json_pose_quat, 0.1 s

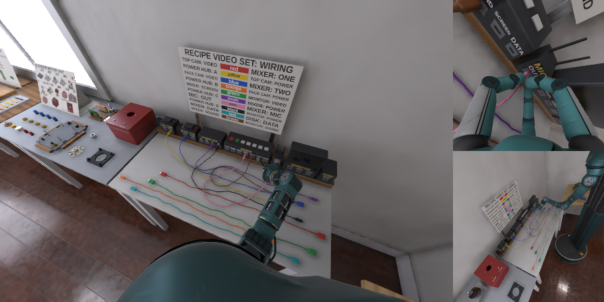R 502 -412 87, 63 -56 -54, -37 -83 42, 5, tips 0 -15 151, 2 1 145, -13 8 151. Base. Head -18 50. Camera 104 -24 794, 61 -20 -76, -30 -95 0
{"arm": {"position": [0.502, -0.412, 0.087], "rotation": [0.278, 0.874, -0.089, 0.389], "gripper": 0.005, "thumb": [0.000, -0.015, 0.151], "index": [0.002, 0.001, 0.145], "middle": [-0.013, 0.008, 0.151]}, "base": [0.000, 0.000, 0.000], "head": [-0.308, 0.869]}

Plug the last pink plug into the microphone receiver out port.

{"arm": {"position": [0.492, -0.404, 0.106], "gripper": 0.008, "thumb": [0.000, -0.015, 0.152], "index": [0.007, 0.004, 0.148], "middle": [-0.014, 0.008, 0.152]}}
